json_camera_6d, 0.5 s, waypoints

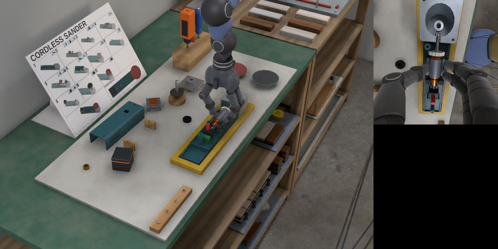R 109 -40 1755, 1 77 64, 87 31 -38, 33, tips 0 -28 176, 15 27 179, -15 27 178. Base. Camera 1158, 0 -77 -63
{"arm": {"position": [0.109, -0.040, 1.755], "rotation": [0.494, -0.558, 0.667, 0.870, 0.310, -0.385], "gripper": 0.033, "thumb": [0.000, -0.028, 0.176], "index": [0.015, 0.027, 0.179], "middle": [-0.015, 0.027, 0.178]}, "base": [0.000, 0.000, 0.000]}

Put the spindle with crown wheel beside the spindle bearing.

{"arm": {"position": [0.110, -0.045, 1.750], "rotation": [0.494, -0.558, 0.667, 0.869, 0.309, -0.385], "gripper": 0.038, "thumb": [0.000, -0.031, 0.176], "index": [0.015, 0.030, 0.178], "middle": [-0.015, 0.030, 0.178]}, "base": [0.000, 0.000, 0.000]}
